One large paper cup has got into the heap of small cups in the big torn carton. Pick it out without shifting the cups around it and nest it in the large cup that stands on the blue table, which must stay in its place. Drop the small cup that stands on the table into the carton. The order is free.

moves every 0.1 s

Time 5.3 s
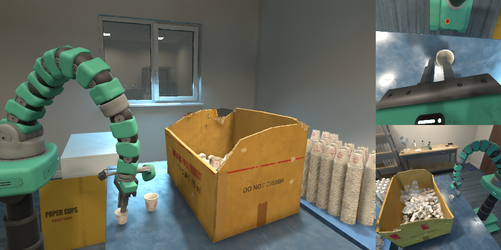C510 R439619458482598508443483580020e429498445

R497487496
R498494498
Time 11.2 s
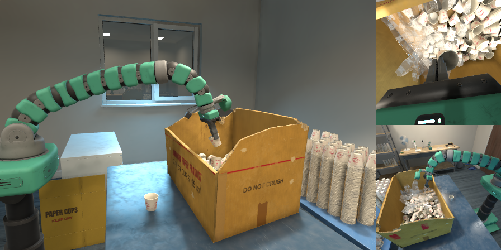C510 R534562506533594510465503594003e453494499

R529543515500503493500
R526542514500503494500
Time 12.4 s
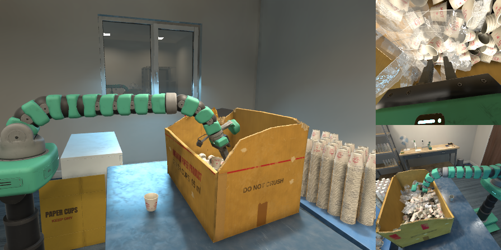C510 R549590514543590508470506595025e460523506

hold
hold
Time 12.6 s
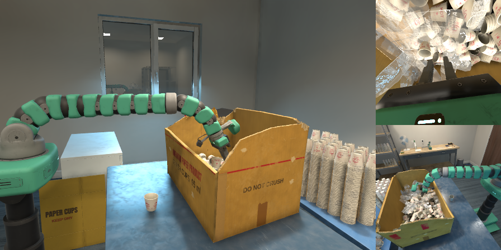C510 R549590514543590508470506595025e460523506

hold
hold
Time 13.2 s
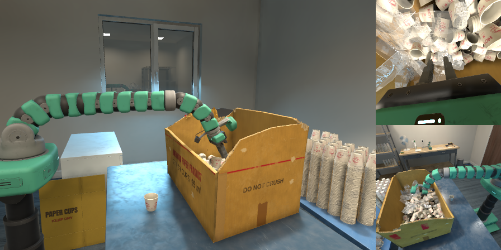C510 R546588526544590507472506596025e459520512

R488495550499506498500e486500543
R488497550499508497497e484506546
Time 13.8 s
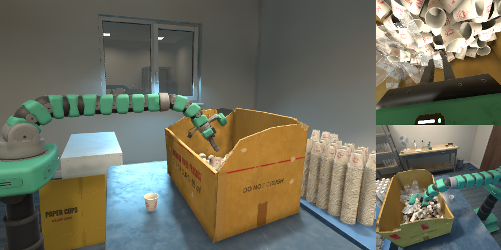C510 R540588555552586501487507599021e448524538

R496499520500502497500
R498498512
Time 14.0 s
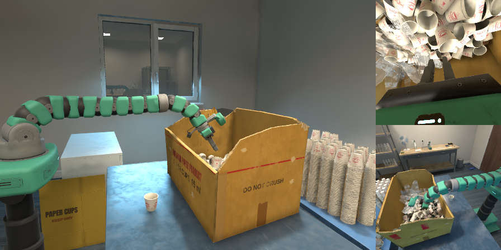C510 R540588559553585500488507599021e447527542

R498498506
hold
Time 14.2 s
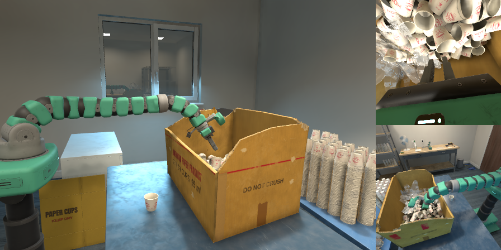C510 R539588560553585500488507599021e446528543

hold
R499498500
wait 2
R499498499
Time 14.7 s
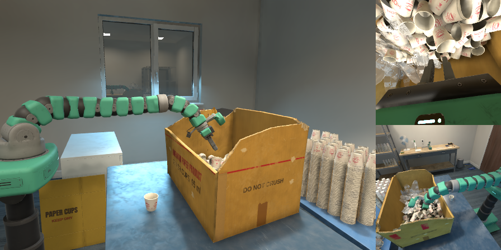C510 R539588560553585500488507599021e446528543

hold
hold
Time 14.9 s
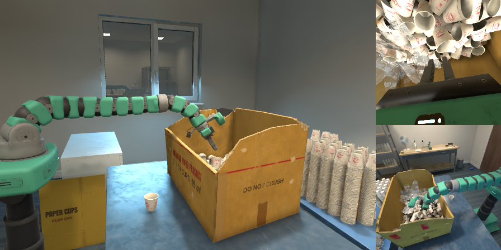C510 R539588560553585500488507599021e446527543

hold
R502506499501500500500
R505514499503500500500
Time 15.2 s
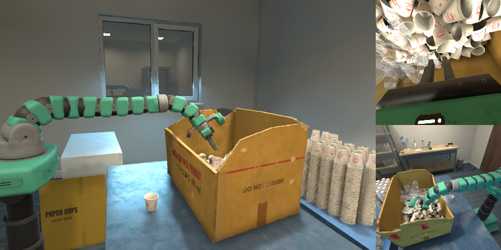C510 R540589560553585501488507599021e447528543

R507519499503500500500
R506519499502500500500
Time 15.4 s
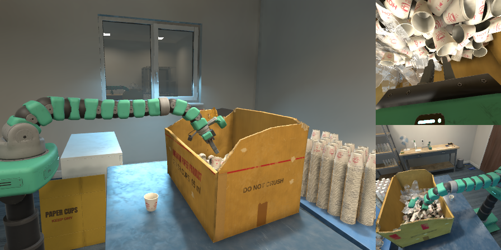C510 R541592560553585502489505599021e449532541

R505517500
R506512499e506512494
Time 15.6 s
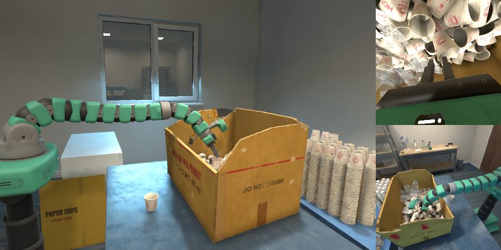C510 R543598560553585503489504599021e450537540

R504509500e506506496
R503509498501500500500
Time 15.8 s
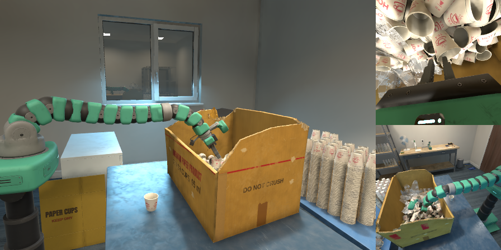C510 R544600560553585503489504599021e452539539

R501506499
hold
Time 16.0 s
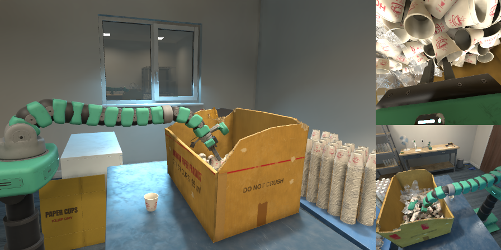C510 R545602560553585503489503599021e452541538

hold
hold
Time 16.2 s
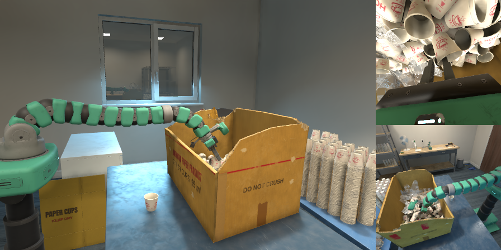C510 R544602560553585504489503599021e452541538

R499499500500500500494
hold
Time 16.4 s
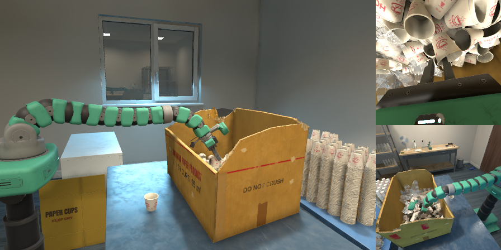C510 R544602560553585504489503599021e452541538

hold
R499498499
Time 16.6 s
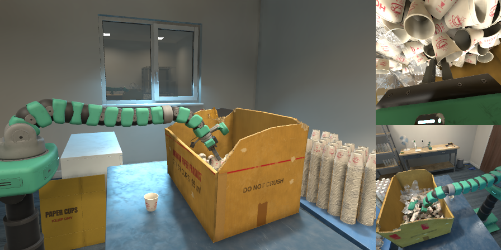C510 R544602560553585504489503599015e452541538

R499498499500500500492
hold
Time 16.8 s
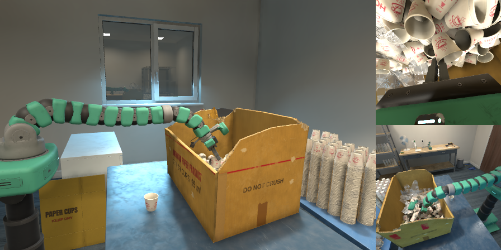C510 R544602560553585504489503599006e452540538

hold
R500497500
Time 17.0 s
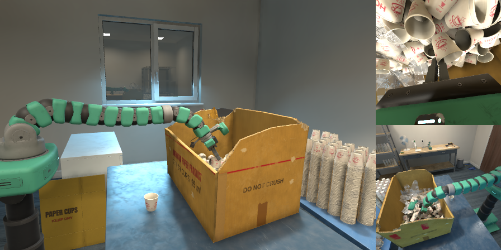C510 R544602560553585504489503599006e452540538

R499496500e502488499
R499496500e502481499
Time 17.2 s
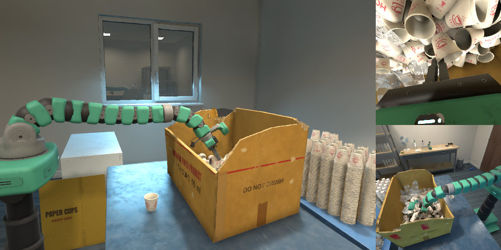C510 R545602559553585503489503599006e453539538

R498493500
R499490499
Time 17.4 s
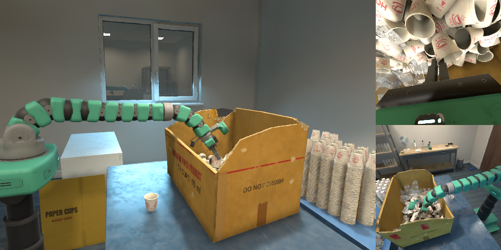C510 R544601559553585503489503599006e453535538

R498487500
R498487500
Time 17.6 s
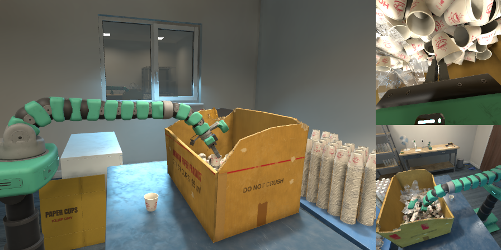C510 R544598559553585504488503599006e453533538

R498487499
R498488499
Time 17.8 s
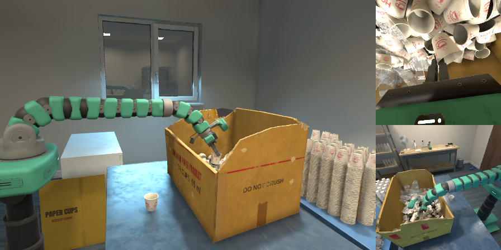C510 R544596559553585504488503599006e452530538

R499490499
hold
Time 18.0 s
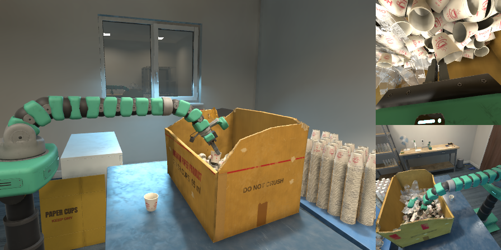C510 R544594559553585504488503599006e452529538

hold
hold
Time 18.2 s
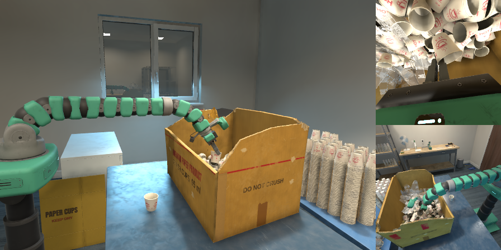C510 R544594559553585504488503599006e452529538

hold
R498487498
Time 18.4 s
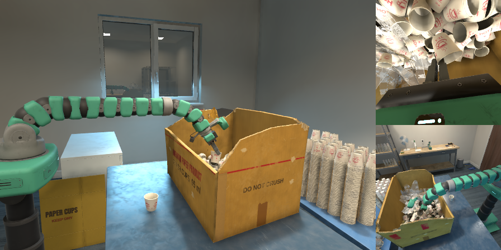C510 R543594559553585503488503599006e452529538

R495474497
R489463494500499501500
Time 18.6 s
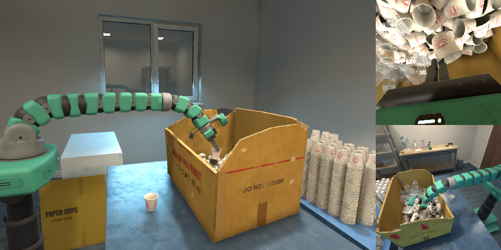C510 R542588558553585504488503599006e451523537

R484459492500498502500
R479457489501496503500
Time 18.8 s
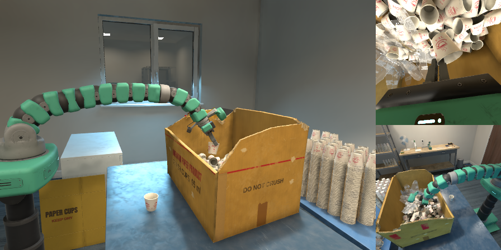C510 R538578556552585505486503599006e449511535

R477457487502495503500
R475458483502495504500
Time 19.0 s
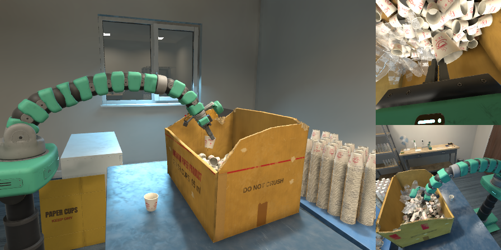C510 R534572554551586508483501599006e446499530

R472458482502494505500
R470459478502493505500
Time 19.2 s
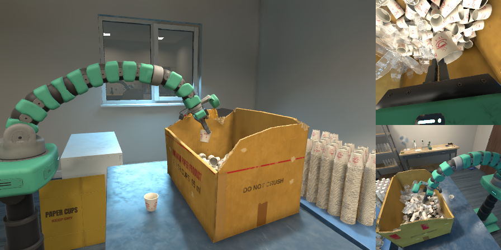C510 R526561549547587512477499597006e442488524

R467461475502493505500
R466463474503493505500
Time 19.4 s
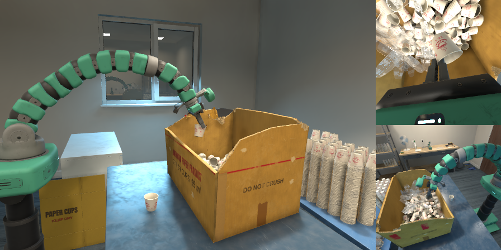C510 R521555544545588515473497596006e438477516

R466467472504493505500
R463472469505492505500
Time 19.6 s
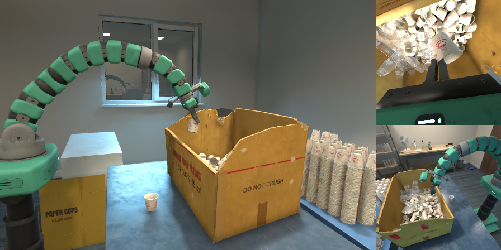C510 R511546537541589521467493594006e432469507

R463477466505492505500
R463484464505492504500
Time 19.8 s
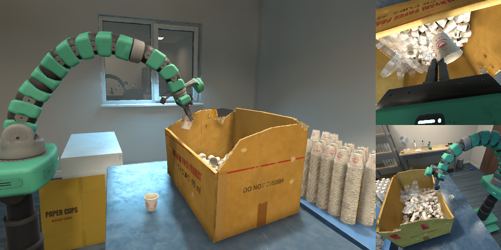C510 R503542529538588527461489591006e427463495

R463491463506492503500
R463501460506491503500
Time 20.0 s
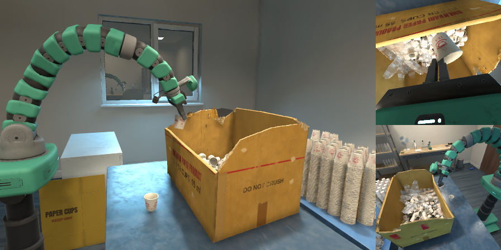C510 R495541521536587533456484588006e422460483

R464510460506491502500
R468518461506492501500e482518438
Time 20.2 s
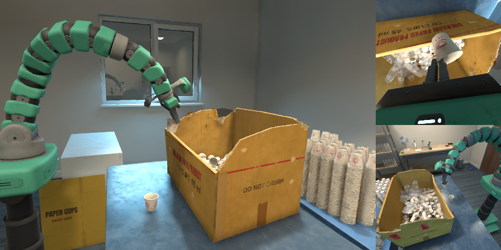C510 R487544513533586540450481584006e417461469

R471524463506492501500
R474532465506492500500
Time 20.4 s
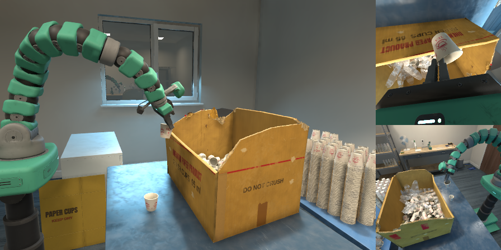C510 R482548507531584544446478581006e413466456

R476537468506492499500e489536453
R479539470506492498500e492535459
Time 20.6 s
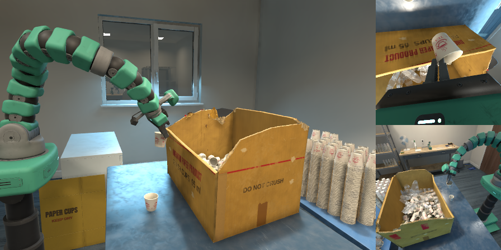C510 R476559499529581551439474575006e410474446

R481542473506492498500e495534464
R484544476505493497500
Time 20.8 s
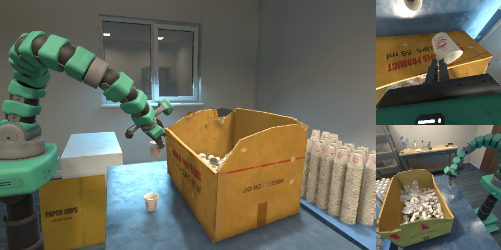C510 R472569493528577557434473570006e409482437

R486546478504493496500
R487546482503493496500
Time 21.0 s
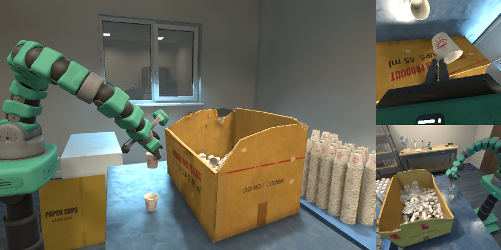C510 R470576490528575560430473566006e407493430

R490546485502495497500
R493541489501496498500e517520492
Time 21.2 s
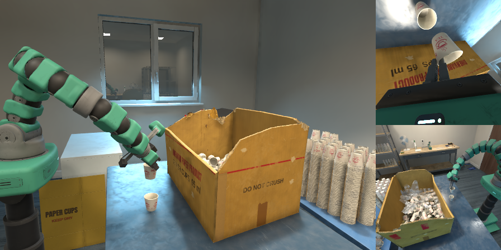C510 R468587487528572563427473563006e407501427

R494534493501496498500e520515496
R497526496501497498500e513516498
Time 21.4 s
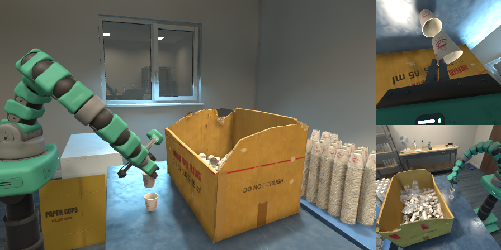C510 R467595485527571565425474560006e411505425

R498517498
R499509499499499499500
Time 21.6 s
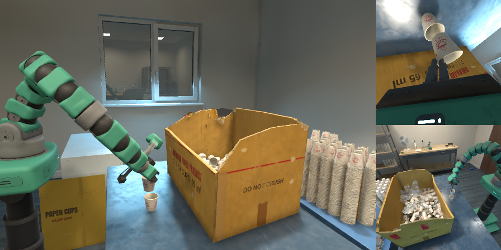C510 R467600485527570566423474559006e412508425

hold
R500499500
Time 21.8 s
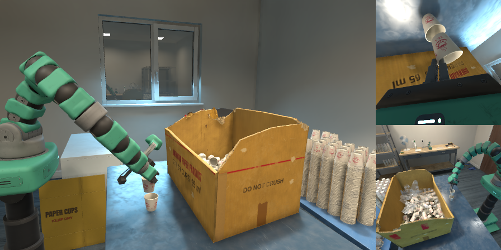C510 R467600485527570566423475559006e412509425

hold
hold
hold
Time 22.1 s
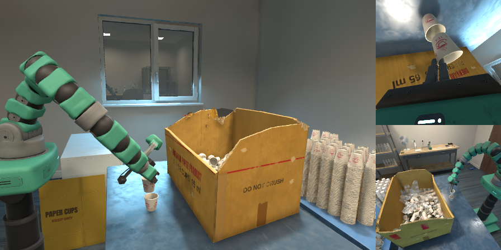C510 R467600485527571566423475559006e413509425

R502507502501500500500e505505502
R504515505e510512506
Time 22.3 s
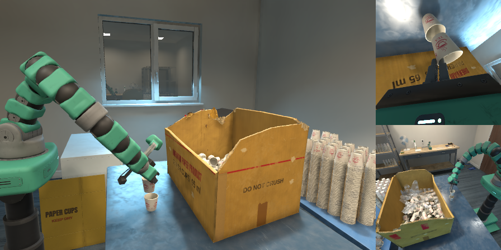C510 R467602485527570566423475559006e414510426

R504518505501500499500e510517506
R502517503e509514504
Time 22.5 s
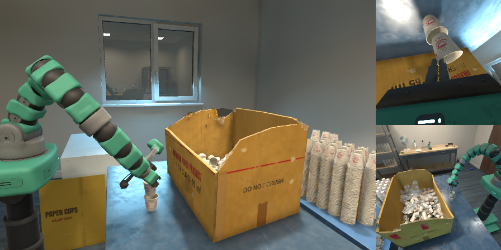C510 R468606486527569567423474558006e416513427

R501516500e509512503
R500515500e508510503
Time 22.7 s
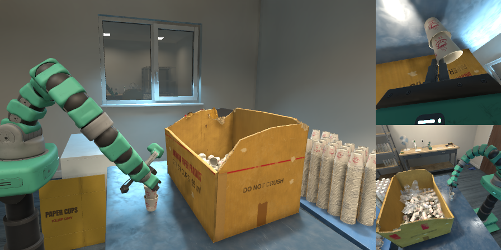C510 R469610487527569567423474558006e418516428

R499514500e508510503
R499514500e507511503
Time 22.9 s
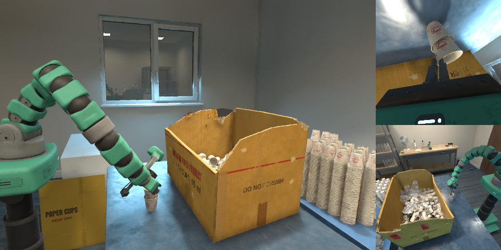C510 R469613486527569567423474558006e420518428

R500511500e506510503
R499509500e506508502
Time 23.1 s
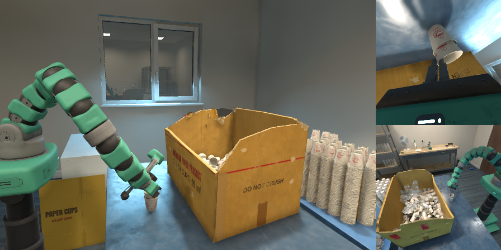C510 R469616486528569567423474558006e421520429

R499506500
R499501500
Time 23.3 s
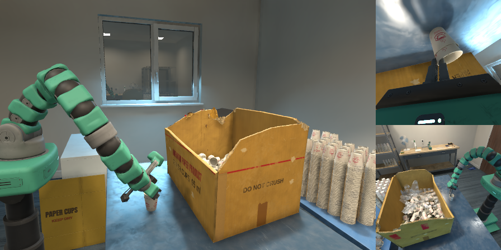C510 R469618486528569567423474558006e421522429

hold
hold
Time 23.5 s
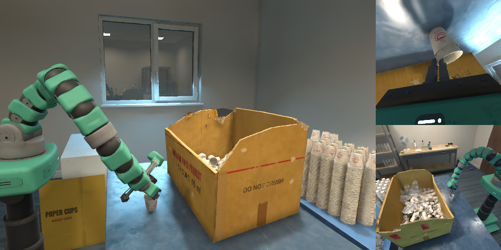C510 R469618486528569567423475558006e421522429

hold
hold
R500499500
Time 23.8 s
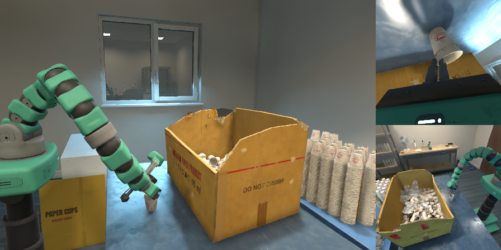C510 R469618486528569567423475558006e421521429

hold
R500499501
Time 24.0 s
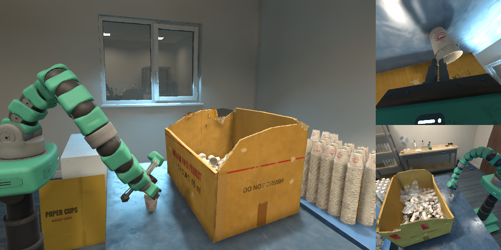C510 R469618486528569567423475558006e421521429

hold
hold
hold
